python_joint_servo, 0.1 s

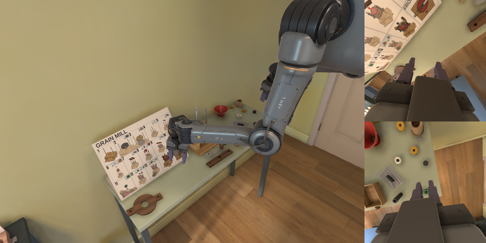R joints -3 22 -12 91 -38 -63 57, 434 -270 144, 26 -1 -97, -6 -100 0, 19. L joints -1 10 24 83 -36 -76 -43, 410 438 143, 11 7 -99, -81 -57 -13, 52. Torso joints 704. Base. Camera -225 845 908, 65 -47 -59, -63 -77 -9
right.servo_j([-0.044, 0.386, -0.212, 1.583, -0.660, -1.105, 0.996])
right.gripper.move(0.019)
left.servo_j([-0.025, 0.170, 0.419, 1.447, -0.624, -1.321, -0.754])
left.gripper.move(0.052)
torso.move(0.704)
base.move(0.000, 0.000, 0.000)

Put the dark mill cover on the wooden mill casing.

left.servo_j([-0.014, 0.263, 0.368, 1.348, -0.655, -1.253, -0.835])
